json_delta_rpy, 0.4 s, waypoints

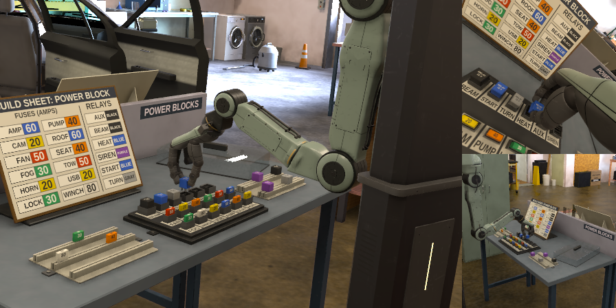R 506 187 76, 0 -1 -100, 95 33 0, 21, tips 20 34 148, 31 74 150, 7 75 150, -13 52 68. Base. Camera -966 1119 613, 78 -57 -25, -57 -81 8

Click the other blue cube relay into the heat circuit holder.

{"arm": {"position": {"x": 0.7, "y": -0.6, "z": -2.7}, "rotation": {"roll": 0.6, "pitch": -0.2, "yaw": -0.2}, "grip": 0.05, "thumb": {"thumb_x": 3.9, "thumb_y": 31.6, "thumb_z": -11.8}, "index": {"index_x": -2.6, "index_y": -17.7, "index_z": -6.3}, "middle": {"middle_x": -0.6, "middle_y": -14.8, "middle_z": -6.4}, "ring": {"ring_x": 0.0, "ring_y": 0.1, "ring_z": 0.0}}}
